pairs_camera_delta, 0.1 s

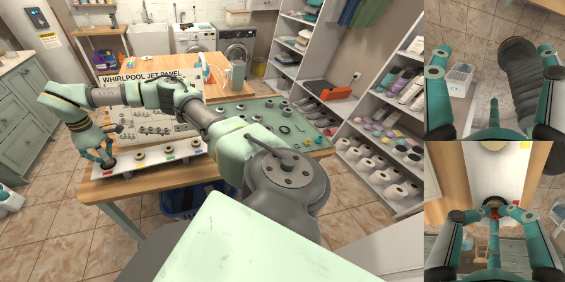R -378 62 589, 0 70 71, -22 69 -69, 16, tips 0 -16 146, 14 8 146, -14 8 146. L -439 152 259, 0 71 71, 51 -61 61, 142, tips 0 82 147, 71 -41 147, -71 -41 147. Base. Head -59 45. Camera 554, 0 -71 -71

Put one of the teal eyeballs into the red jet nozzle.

R: position x=+0 y=-5 z=-5 rotation rx=-0.1 ry=+0.0 rz=+0.0 grip=+12 thumb thumb_x=+0 thumb_y=-8 thumb_z=+0 index index_x=+7 index_y=+4 index_z=+0 middle middle_x=-7 middle_y=+4 middle_z=+0 | L: position x=+0 y=+0 z=+0 rotation rx=+0.1 ry=+0.0 rz=+0.0 | base forward=+0 left=+0 turn_left=+0.0
